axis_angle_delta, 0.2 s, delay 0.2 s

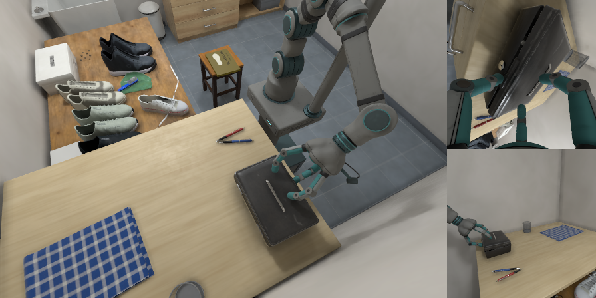R 346 491 97, 67 -1 -74, 74 -1 67, 85, tips 0 -53 179, 45 26 179, -45 26 179. Camera 637 625 723, -21 -45 -87, -91 42 0

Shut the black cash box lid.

position: -0.3 0.0 -2.0; rotation: -0.05 -1.00 0.00 1.6; gripper: 8.4; thumb: 0.0 0.2 0.0; index: 0.0 0.0 -0.1; middle: 0.0 -0.1 -0.1
